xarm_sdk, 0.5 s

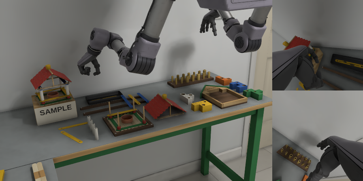R 511 -259 317, 0 0 -100, 100 0 0, 96, tips 15 -12 123, 26 105 124, 5 106 125, -16 106 122, -40 102 103. L 494 436 183, 0 -15 -99, -67 -73 11, 14, tips 15 -26 108, 23 -67 110, 5 -44 74, -11 -40 66, -27 -37 59. Base. Camera -826 727 628, 86 -34 -37, -39 -92 -5
right.set_servo_cartesian([511.0, -258.7, 317.0, -180.0, -0.1, 90.0])
right.set_gripper_position(850)
right.move_thumb(15.0, -12.0, 123.1)
right.move_index(25.9, 105.4, 124.4)
right.move_middle(5.0, 106.3, 125.3)
right.move_ring(-16.1, 106.2, 121.7)
right.move_little(-39.7, 102.0, 103.2)
left.set_servo_cartesian([494.1, 435.9, 183.4, 173.6, -5.6, -42.0])
left.set_gripper_position(126)
left.move_thumb(15.2, -25.8, 108.3)
left.move_index(22.7, -66.6, 110.0)
left.move_middle(5.0, -43.5, 73.7)
left.move_ring(-11.3, -40.0, 65.6)
left.move_little(-27.0, -37.3, 59.0)
base.move(0.0, 0.0, 0.0)

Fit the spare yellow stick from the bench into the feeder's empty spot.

right.set_servo_cartesian([511.1, -258.9, 317.1, -180.0, 0.0, 90.0])
left.set_servo_cartesian([432.0, 485.5, 191.7, 174.6, -1.7, -19.9])
left.set_gripper_position(127)
left.move_thumb(15.2, -26.0, 108.2)
left.move_middle(5.0, -43.5, 73.8)
left.move_ring(-11.5, -39.9, 65.7)
left.move_little(-27.4, -37.8, 58.2)
